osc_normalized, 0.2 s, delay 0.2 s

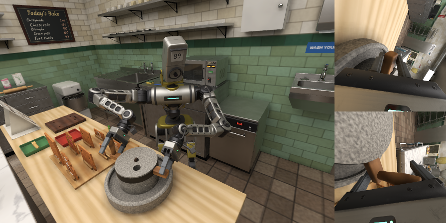R 529 -305 994, 74 -36 -57, 51 -24 82, 105. L 627 -47 967, 79 -38 -48, 44 -20 88, 36. Base. Camera 1125 22 1482, -90 -6 -43, -3 100 -8

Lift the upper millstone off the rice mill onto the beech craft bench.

[-0.008, 0.009, 0.047, 0.000, 0.000, 0.000, -0.73, -0.009, 0.006, 0.042, 0.000, 0.000, 0.000, 0.53, 0.000, 0.000, 0.000]
